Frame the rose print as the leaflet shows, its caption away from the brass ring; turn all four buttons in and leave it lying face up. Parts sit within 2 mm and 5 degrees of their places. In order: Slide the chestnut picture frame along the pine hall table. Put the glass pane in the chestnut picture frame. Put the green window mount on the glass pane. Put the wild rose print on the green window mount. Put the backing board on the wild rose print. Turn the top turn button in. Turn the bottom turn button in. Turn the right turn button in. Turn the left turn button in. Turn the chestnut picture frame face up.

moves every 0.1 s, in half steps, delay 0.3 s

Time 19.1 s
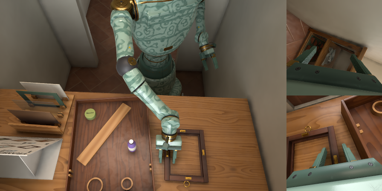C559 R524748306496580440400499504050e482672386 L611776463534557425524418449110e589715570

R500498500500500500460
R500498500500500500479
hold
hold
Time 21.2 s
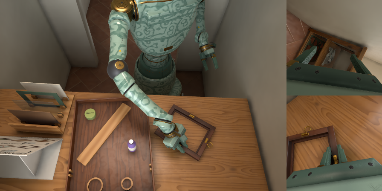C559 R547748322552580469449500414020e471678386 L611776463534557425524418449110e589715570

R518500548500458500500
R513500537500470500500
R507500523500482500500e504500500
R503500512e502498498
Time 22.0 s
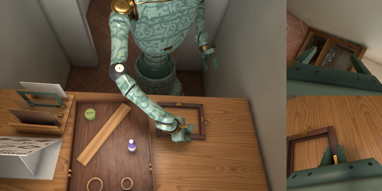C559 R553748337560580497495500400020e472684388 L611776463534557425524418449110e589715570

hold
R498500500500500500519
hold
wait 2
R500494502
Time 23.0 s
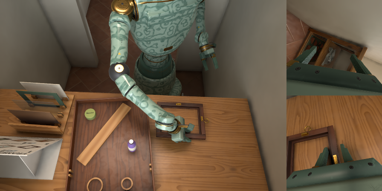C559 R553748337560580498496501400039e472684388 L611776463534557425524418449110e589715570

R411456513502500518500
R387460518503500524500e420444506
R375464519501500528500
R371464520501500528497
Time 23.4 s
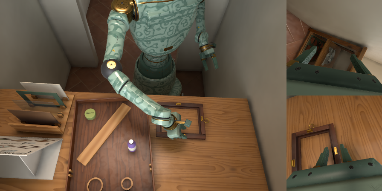C559 R544740338555584498495501400036e464678387 L611776463534557425524418449110e589715570

R370466522503500528500
R368466520504500530500
R369464520504500530500
R369464520503502528496e440466534
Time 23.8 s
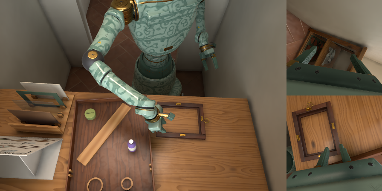C559 R518732343538592498494500400033e447667389 L611776463534557425524418449110e589715570

R369466520503502526500
R369468520503500522500
R370470522502500516500
R370472522501500512500
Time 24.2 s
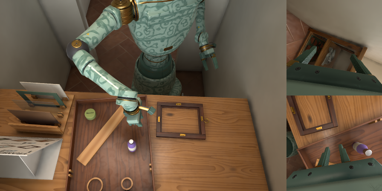C559 R490724347519598499493500400029e431660397 L611776463534557425524418449110e589715570

R371472520503500510500
R371472520503500508500
R371474520501500508500
R369474520501500508500
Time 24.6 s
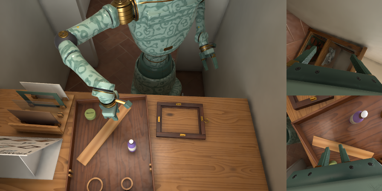C559 R463718352509600500493500400029e417659408 L611776463534557425524418449110e589715570

R372474522501500508500
R371474520501500508500
R371474520501500508500
R371474520
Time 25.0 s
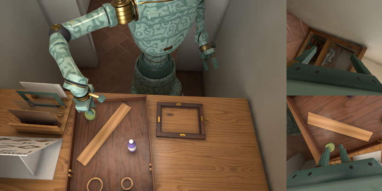C559 R436712356505600500493501400029e407661421 L611776463534557425524418449110e589715570

R373478520501500506500
R373484518501502506500
R377490513
R384496510500500504500
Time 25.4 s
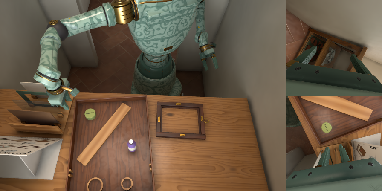C559 R409707361501600501493501400029e402664430 L611776463534557425524418449110e589715570

R396502509
R418502506
R444502503
R468500502
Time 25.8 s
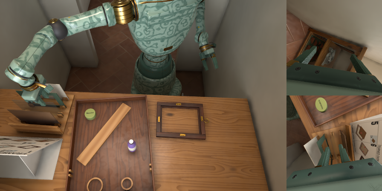C559 R384705364499600501492501400029e401664432 L611776463534557425524418449110e589715570

R486500502
hold
hold
hold
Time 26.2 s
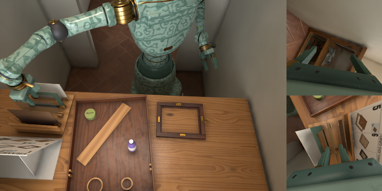C559 R374706365499600501492501400029e402663429 L611776463534557425524418449110e589715570

hold
hold
hold
R502500498
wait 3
R502510502
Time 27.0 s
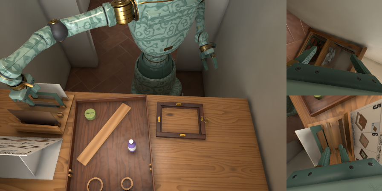C559 R374706364498600501492501400029e402663429 L611776463534557425524418449110e589715570

R504522503
R507538505500500498500
R507546505
R507540505500498498500
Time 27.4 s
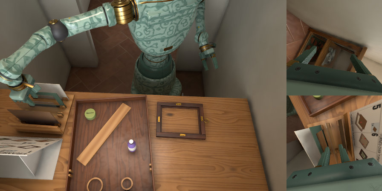C559 R374707364498600501492501400029e402663429 L611776463534557425524418449110e589715570

R504526503
R504512501500500498500
hold
hold
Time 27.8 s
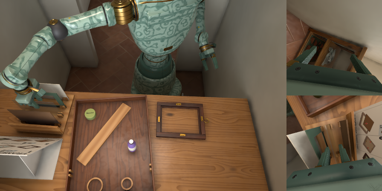C559 R375715365499600501493501400029e401664432 L611776463534557425524418449110e589715570

R500500500500500500470
hold
hold
hold
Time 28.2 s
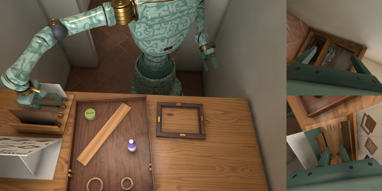C559 R376717366500600501493501400029e401665432 L611776463534557425524418449110e589715570

hold
R500498500
hold
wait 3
R500496498
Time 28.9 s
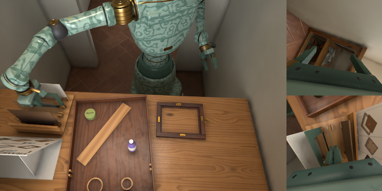C559 R376717366500600502493502400002e401664432 L611776463534557425524418449110e589715570

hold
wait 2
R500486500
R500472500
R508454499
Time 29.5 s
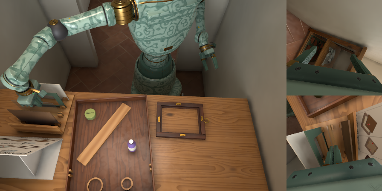C559 R376717366500600502493502400002e401664432 L611776463534557425524418449110e589715570

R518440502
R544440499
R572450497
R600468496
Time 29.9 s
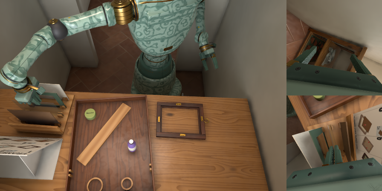C559 R377710365500600501493501400004e401664432 L611776463534557425524418449110e589715570

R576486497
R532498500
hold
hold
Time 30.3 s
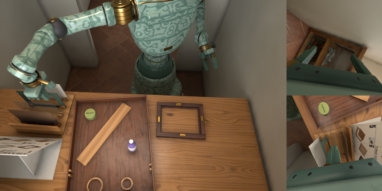C559 R393701364499600501493500400000e400663433 L611776463534557425524418449110e589715570

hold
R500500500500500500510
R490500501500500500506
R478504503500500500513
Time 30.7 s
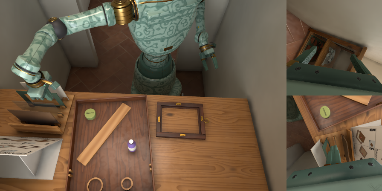C559 R394701364500600501493501400000e400663433 L611776463534557425524418449110e589715570

R458508503
R442512503500500500514
R438514504
R442514503
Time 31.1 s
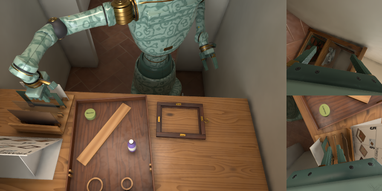C559 R391702364500600501493501400023e400663433 L611776463534557425524418449110e589715570

R458510503
R476506501
R490502501
R496500500
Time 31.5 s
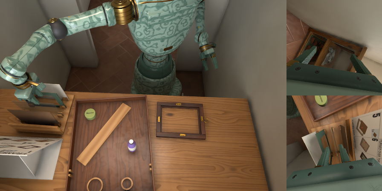C559 R379705365500600502493502400030e401663432 L611776463534557425524418449110e589715570

hold
hold
hold
hold
hold
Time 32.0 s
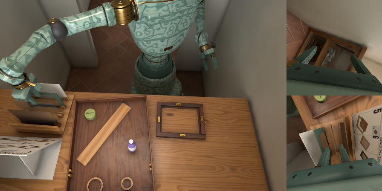C559 R377705365500600501493501400030e401663431 L611776463534557425524418449110e589715570

R498500502
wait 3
R500506500
R500514500
R498524502
R498534502
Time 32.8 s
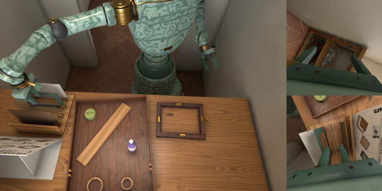C559 R376705366500600501493501400030e401663431 L611776463534557425524418449110e589715570

R498538502
R498538502
R498528500
R498516500
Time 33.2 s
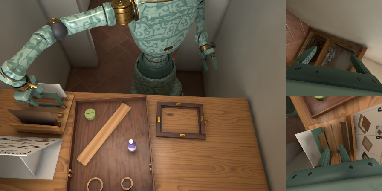C559 R376711366500600501493501400030e401663432 L611776463534557425524418449110e589715570

R500506500
hold
hold
R500498502500500500470
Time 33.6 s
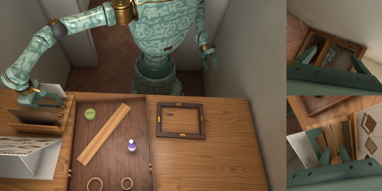C559 R376717366500600501493501400030e400664433 L611776463534557425524418449110e589715570

hold
R500500500
hold
hold
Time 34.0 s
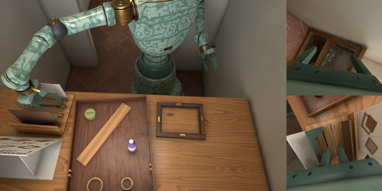C559 R376717366500600501493501400007e400664433 L611776463534557425524418449110e589715570

hold
R500494500
R500486500
R500472500
R502458500
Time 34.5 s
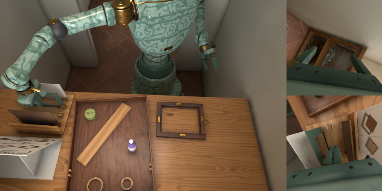C559 R376717366500600502493502400002e401664432 L611776463534557425524418449110e589715570

R510446499
R522444499
R546452498
R570464497
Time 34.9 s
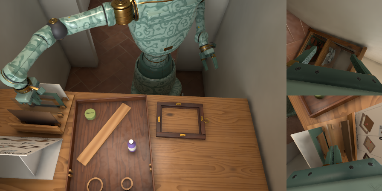C559 R376712366500600502493502400002e401663432 L611776463534557425524418449110e589715570

R596476494
R614486494
R626494494502500498500
R632498494
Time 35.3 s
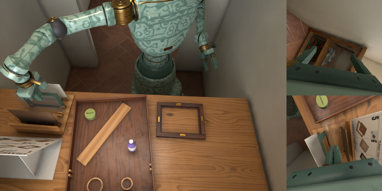C559 R385702365499600501493501400002e400663433 L611776463534557425524418449110e589715570

R634498491
R632498490498498498500
R631500486496498499500
R633500482494500499500
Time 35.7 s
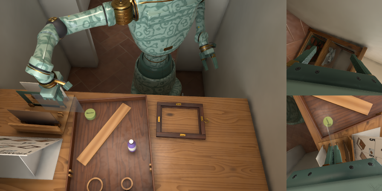C559 R410701363499600501493501400002e401662432 L611776463534557425524418449110e589715570

R632500480490500499500e533492443
R631500480488498499500e536488445
R629500486484498500500e542490446
R628502494480498502500e544492448
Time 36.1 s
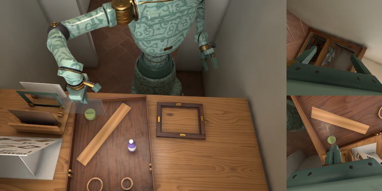C559 R438701360499600498493498400002e406662422 L611776463534557425524418449110e589715570

R629506504476498501500
R628506510472498501500
R629510514468498502500
R627512517468498502500
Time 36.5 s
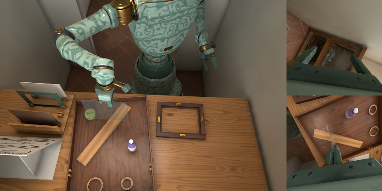C559 R465701356498599487494486401002e414660411 L611776463534557425524418449110e589715570

R626516523466498502500
R624522527462496503500
R623526531460496503500
R621528531460498503500
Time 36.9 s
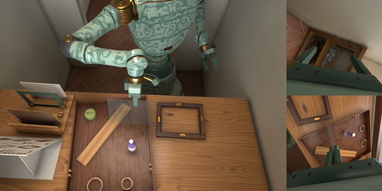C559 R492704358496593465495464407002e427660400 L611776463534557425524418449110e589715570

R619528532460498505500
R615530532460496505500
R606534527466496502500
R595540520476498501500
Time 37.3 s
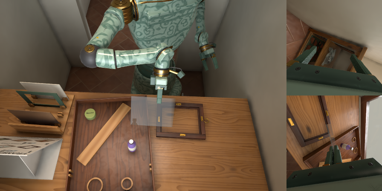C559 R518709363494579439498439421002e450660388 L611776463534557425524418449110e589715570

R578544512486498502500
R563544504492498501500
R542534501
R524522501498500500500
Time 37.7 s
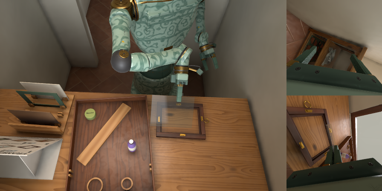C559 R541717368493562422501422438002e480664385 L611776463534557425524418449110e589715570

R510508501
hold
hold
hold
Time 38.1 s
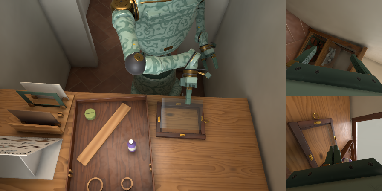C559 R551724368493559420502419441002e491670388 L611776463534557425524418449110e589715570

hold
R501506496496502502500
R501514492494502503500
R501520492494502503500
R501518496
